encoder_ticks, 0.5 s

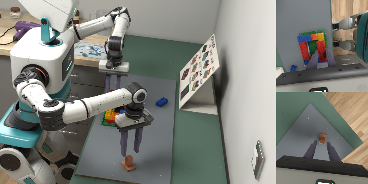R joints 110 59 -102 98 -79 94 -86, 465 -328 83, 0 0 -100, -82 -57 0, 45. L joints 114 17 -93 109 -68 87 1, 345 14 113, 1 1 -100, -100 -1 -1, 30. Torso joints 287. Base. Camera 517 -1508 1024, -3 87 -50, 99 9 9
3298,2718,888,3159,1147,3116,1064,45,3343,2239,985,3284,1280,3036,2061,30,287,0,0,2048

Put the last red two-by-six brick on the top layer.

3297,2719,888,3160,1147,3116,1064,45,3328,2239,977,3295,1264,3019,2065,20,287,0,0,2048
